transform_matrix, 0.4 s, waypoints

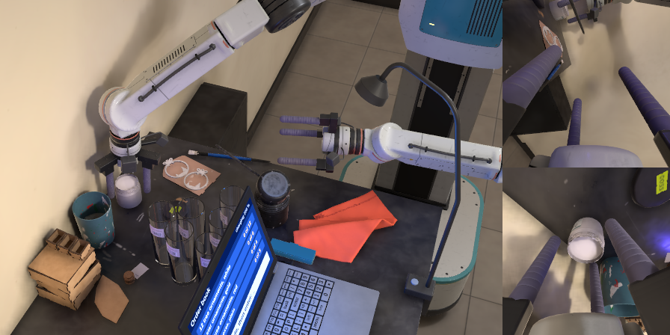R 637 -639 807, 0 -10 -100, -10 99 -10, 80. L 420 -324 870, 26 -97 0, 0 0 100, 100. Camera 1542 -18 1964, -66 -23 -72, -34 94 1
right matrix: -0.995 -0.101 -0.002 0.637 -0.100 0.990 -0.098 -0.639 0.012 -0.098 -0.995 0.807; gripper: 0.080
left matrix: 0.966 0.002 0.260 0.420 0.260 -0.004 -0.966 -0.324 -0.001 1.000 -0.005 0.870; gripper: 0.100

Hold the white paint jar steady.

right matrix: -0.995 -0.101 -0.001 0.637 -0.100 0.990 -0.098 -0.641 0.011 -0.098 -0.995 0.799
